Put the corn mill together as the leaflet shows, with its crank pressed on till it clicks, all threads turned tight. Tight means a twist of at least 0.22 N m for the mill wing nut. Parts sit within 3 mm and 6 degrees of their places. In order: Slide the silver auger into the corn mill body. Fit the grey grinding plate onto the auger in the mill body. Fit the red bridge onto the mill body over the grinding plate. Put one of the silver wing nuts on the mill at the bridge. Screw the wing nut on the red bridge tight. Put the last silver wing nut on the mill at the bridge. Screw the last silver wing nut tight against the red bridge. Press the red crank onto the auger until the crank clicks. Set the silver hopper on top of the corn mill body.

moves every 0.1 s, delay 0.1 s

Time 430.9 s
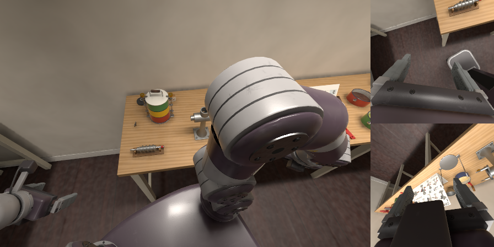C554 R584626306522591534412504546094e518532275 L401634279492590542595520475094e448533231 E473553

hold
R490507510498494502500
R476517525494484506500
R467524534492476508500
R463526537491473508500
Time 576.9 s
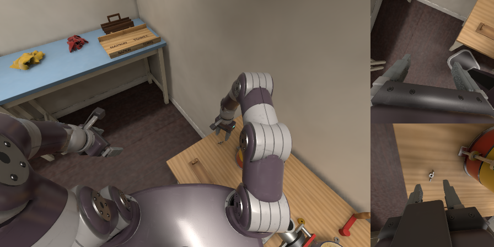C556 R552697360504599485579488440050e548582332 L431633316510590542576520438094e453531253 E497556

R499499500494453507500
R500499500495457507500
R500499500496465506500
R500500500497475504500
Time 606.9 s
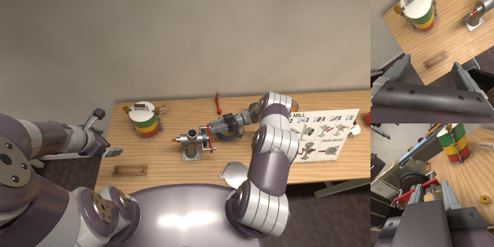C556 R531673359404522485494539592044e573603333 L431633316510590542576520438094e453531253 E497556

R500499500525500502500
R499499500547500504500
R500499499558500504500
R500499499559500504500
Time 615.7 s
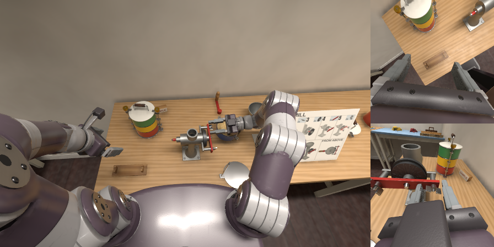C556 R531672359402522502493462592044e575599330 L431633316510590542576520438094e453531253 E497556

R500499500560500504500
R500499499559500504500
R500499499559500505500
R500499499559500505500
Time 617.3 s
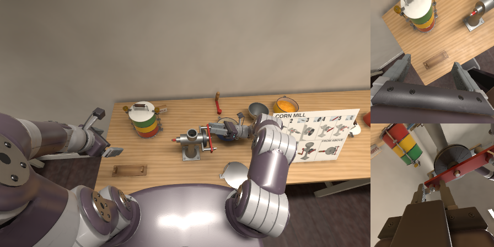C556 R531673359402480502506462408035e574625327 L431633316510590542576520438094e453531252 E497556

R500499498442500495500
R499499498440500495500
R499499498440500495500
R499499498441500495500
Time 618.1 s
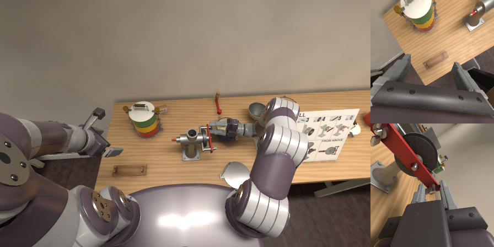C556 R531673360402513513496417555035e577602329 L431633316510590542576520438094e453531253 E497556

R499500497441499495500
R499500497441499495500
R499500497441499495500
R500499497444499495500
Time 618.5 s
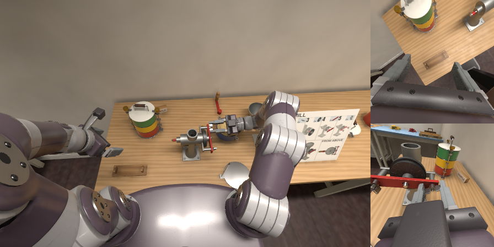C556 R532673359403523497494489599035e575600331 L431633316510590542576520438094e453531252 E497556

R500499497461499496500
R500499497480499498500
R500499497492499499500
hold
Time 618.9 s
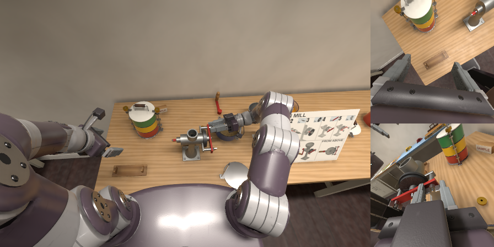C557 R532673359403522486495536593035e574603332 L431633316510590542576520438094e453531252 E497556

hold
R500499497500499500510
R500499497500499500509
hold
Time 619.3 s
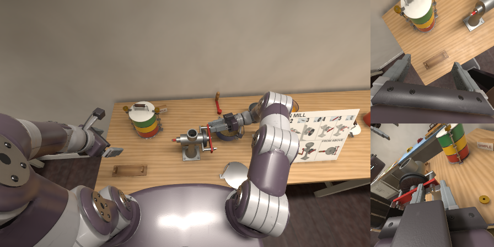C556 R532673359404522485495539592045e573603333 L431633316510590542576520438094e453531252 E497556

hold
R499500499505500500500
R499500499525500502500
R499499499546500504500
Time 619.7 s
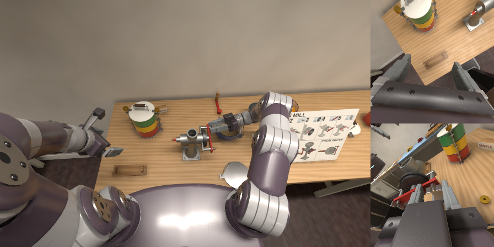C556 R531673359404523486494532594044e574602332 L431633316510590542576520438094e453531253 E497556

R500498499557500505500
R500498499560500504500
R500499500560500504500
R500499500559500504500
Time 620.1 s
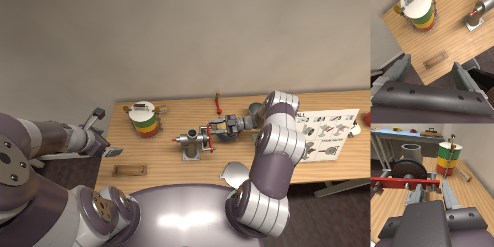C556 R531673359402522502494462592044e575599330 L431633316510590542576520438094e453531253 E497556

R500499500559500505500
R500499500560500505500
R500499499560500504500
R500499499559500504500
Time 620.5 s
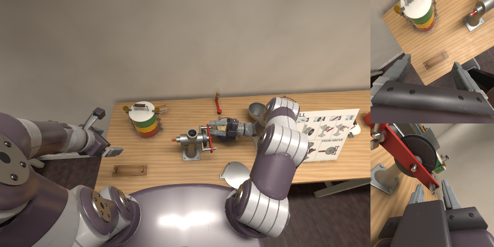C556 R531673360401507515497404529044e577605328 L431633316510590542576520438094e453531253 E497556

R500499499559500505500
R499499499560500505500
R499499499560500505500e495528502
R500499498556500505500
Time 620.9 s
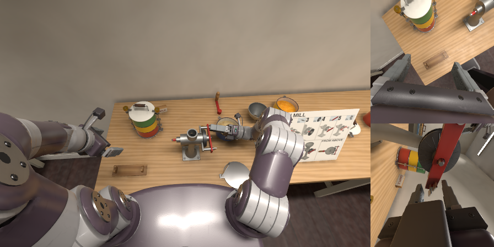C556 R531672360401487510503423436044e576620327 L431633316510590542576520438094e453531253 E497556

R500499498539500504500
R499499499520500502483
R499499499508501501500
hold
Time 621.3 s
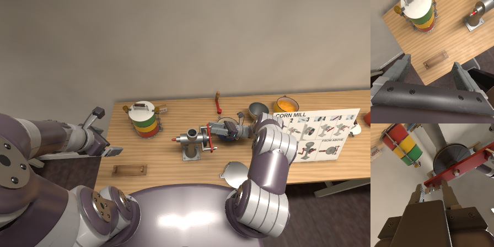C556 R531672359402480502506463407035e574624327 L431632316510590542576520438094e453531252 E497556

R500498498500500500500
R500498498496500499500
R499499498475500498500
R499499498453500496500
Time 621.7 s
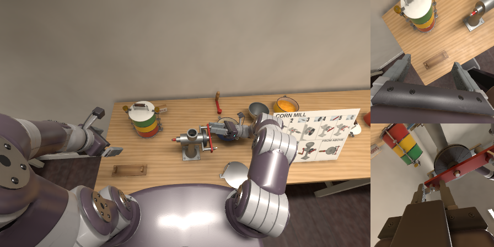C556 R531672359402481503505457410035e575622327 L431632316510590542576520438094e453531252 E497556

R499499498443500495500
R499499498442500495500
R499499498440500495500
R499499498440500495490
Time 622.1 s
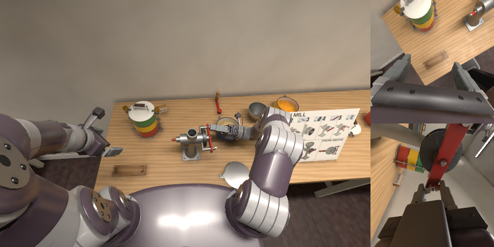C556 R531672359401492514502408460035e576614327 L431632316510590542576520438094e453531252 E497556

R499499498441500495500
R499499497441500495500
R499500497440499495500
R499500497440499495500
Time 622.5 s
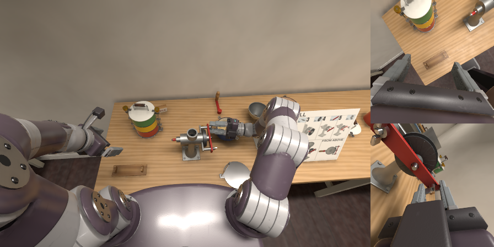C556 R531672359402511514497411545035e577603328 L431632316510590542576520438094e453531252 E497556

R499500497440499495500
R499500497441499495500
R499499497441499495500
R499499497444499495500
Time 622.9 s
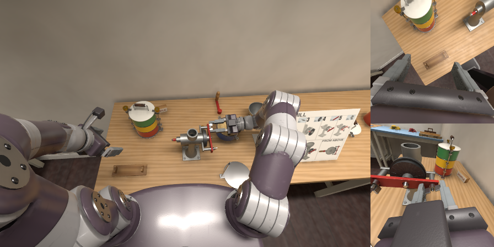C556 R532672359403522499494479598035e575599330 L431632316510590542576520438094e454531252 E497556

R499499497461499496500
R499499497479499498500
hold
R499499497498499500500
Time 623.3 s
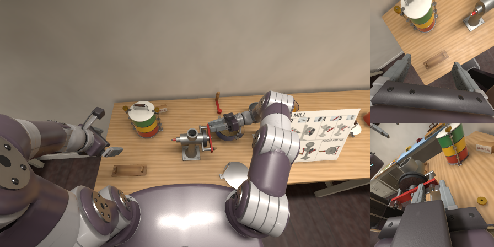C557 R531672359403522486495537593035e573602332 L431632316510590542576520438094e454531252 E497556

hold
hold
R500499496501499500510
hold
hold
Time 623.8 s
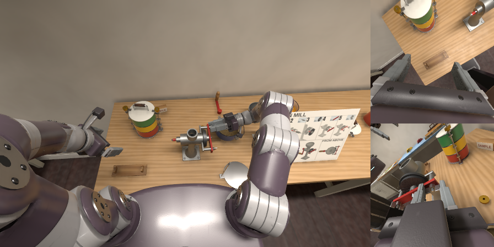C557 R532672359404522486495539592035e573602332 L431632316510590542576520438094e454531252 E497556

R499499497500499500500
hold
hold
R500499498505499500500
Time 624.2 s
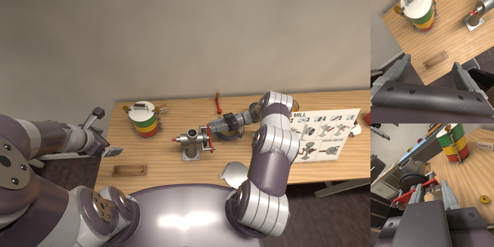C556 R531672359404522485495539592045e573602333 L431632316510590542576520438094e453531252 E497556

R500500500525499502500
R499500500546500504500
R500499500558500505500
R500498499559500504500
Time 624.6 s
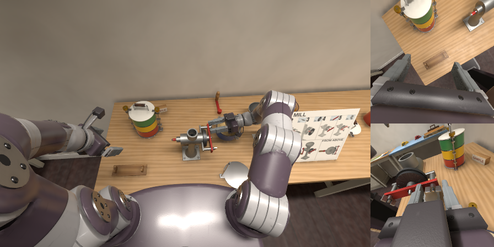C556 R531672359403523495493494600044e575599330 L431632316510590542576520438094e453531252 E497556

R500499499560500504500
R500499499560500505500
R500499500560500505500
R500499500559500504500
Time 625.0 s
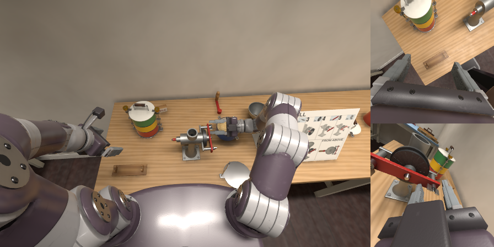C556 R531672359402514511495419558045e577602328 L431632316510590542576520438094e453531253 E497556

R500499499559500504500
R500499499559500505500
R499499499559500505500
R499499499559500505500e497528502 Le500499500
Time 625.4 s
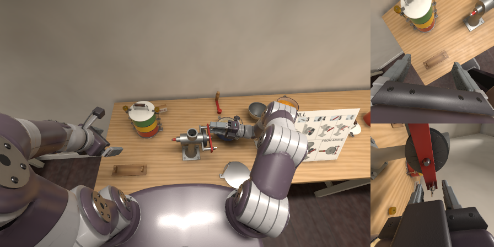C556 R532672360401498515500401486045e577610327 L431632316510590542576520438094e453531252 E497556

R500499499559500505500
R500499499557501505500
R499499498547500504500
R499499498534500503477
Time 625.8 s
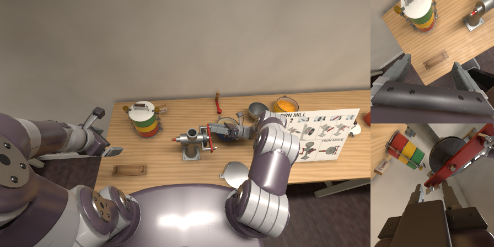C556 R531672359402481504505455411045e574624327 L431632316510590542576520438094e453531252 E497556

R499499498518500502500
hold
hold
R500499498496500500500
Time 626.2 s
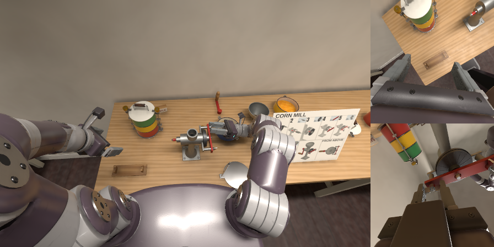C556 R531672359402480499506477403035e574626327 L431632316510590542576520438094e453531252 E497556

R500499498475500498500
R500499498453500496500
R499499498442500495500
R499499498440500495500
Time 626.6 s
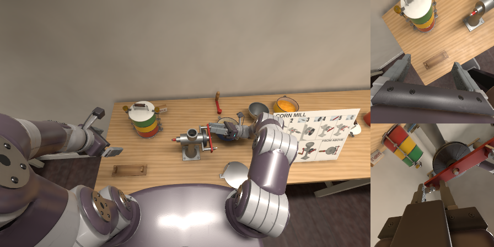C556 R531672359402482506505445417035e575622327 L431632316510590542576520438094e453531252 E497556

R499499498439500495500
R499499498440500494500
R499499498440500494500
R499500498440500495500
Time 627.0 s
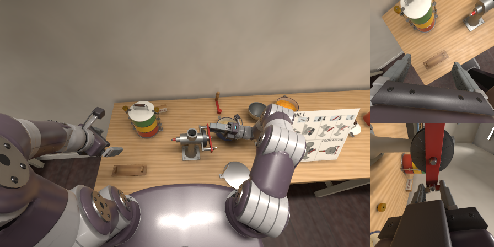C556 R531672359401501516499400500035e577607327 L431632316510590542576520438094e453531252 E497556

R499500497441499495500
R499499497440499494500
R499499497441499494500
R499500497441499495500
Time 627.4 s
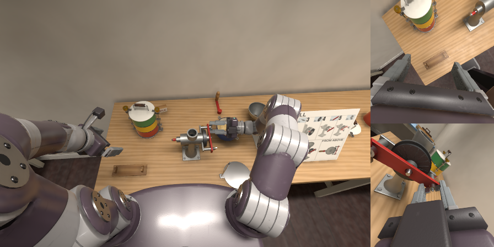C556 R532672359402516510496428570035e577600328 L431632316510590542576520438094e453531252 E497556

R499499497441499495500
R499499497440499495500
R499499497440499495500
R499499496444499495500
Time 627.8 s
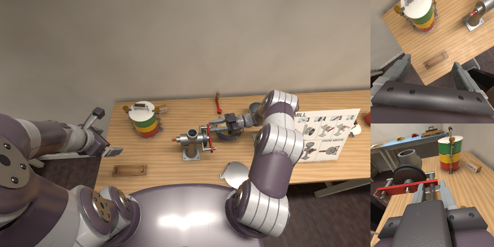C557 R532672359403523490495519598035e574601332 L431632316510590542576520438094e454531252 E497556

R500499496456499497500
R500499497472499498500
R500499497486499499500
R500499497494499500500
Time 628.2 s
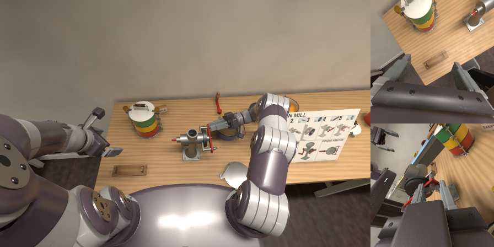C557 R532672359404518479497567574035e573606334 L431632316510590542576520438094e454531252 E497556

hold
hold
R500499497499499500513
hold
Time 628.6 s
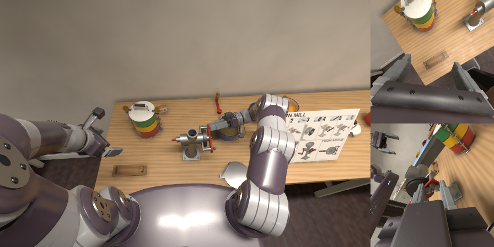C556 R532672359404518479497568573035e573607334 L431632316510590542576520438094e454531252 E497556

hold
hold
R501498500 L499499501500502501500
R508493503 L499499507502512505500
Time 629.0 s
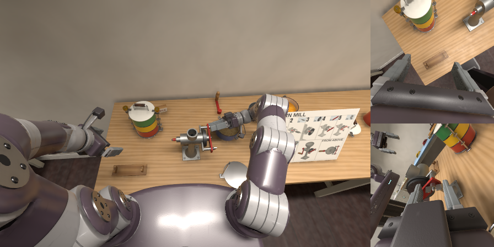C556 R532672359404518478496569572048e572607334 L431632316510590542576520438094e453531252 E497556

R514486508501501500500 L500500512504523510500
R511474511 L506505508504528511500
R505462511501500500500 L511510501503530511500
R501453507502499500500 L511510501502530511500
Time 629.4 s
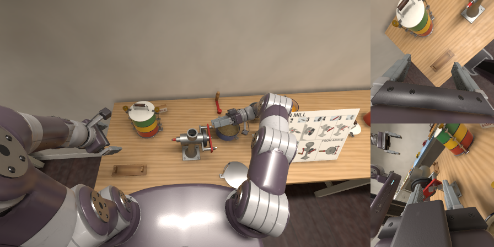C556 R536664363404518479497568573048e574600333 L433634320512590542548532418094e450532256 E497556

R500449502503501500500 L508508504503530511500
R500458500500510500500 L507507506503530510500
R502470499495519502500 L506506506504530510500
R504480499492525503500 L507506506505530511500e494502512
